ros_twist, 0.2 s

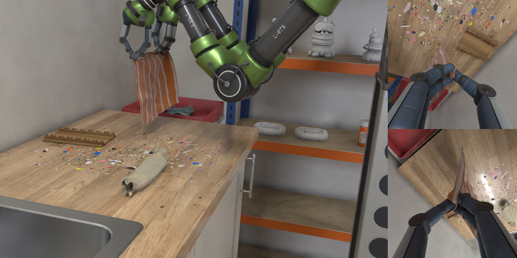R 629 -105 1183, 17 12 -98, -89 44 -10, 0, tips 0 -6 146, 12 5 148, -12 6 147. L 630 101 1183, 18 -12 -98, 89 44 11, 0, tips 0 5 146, 12 -5 147, -12 -4 147. Base. Camera 76 1323 1330, 27 -92 -27, -95 -29 5

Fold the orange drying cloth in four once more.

right_twist: {linear: {x: -0.003, y: 0.002, z: 0.003}, angular: {x: 0.00, y: 0.00, z: 0.00}}
right_gripper: {position: 0.000}
right_thumb: {thumb_x: 0.000, thumb_y: 0.000, thumb_z: 0.000}
right_index: {index_x: 0.000, index_y: 0.000, index_z: 0.000}
right_middle: {middle_x: 0.000, middle_y: 0.000, middle_z: 0.000}
left_twist: {linear: {x: -0.001, y: 0.002, z: 0.004}, angular: {x: 0.00, y: 0.00, z: 0.00}}
left_gripper: {position: 0.000}
left_thumb: {thumb_x: 0.000, thumb_y: 0.000, thumb_z: 0.000}
left_index: {index_x: 0.000, index_y: 0.000, index_z: 0.000}
left_middle: {middle_x: 0.000, middle_y: 0.000, middle_z: 0.000}
cmd_vel: {linear: {x: 0.000, y: 0.000}, angular: {z: 0.00}}
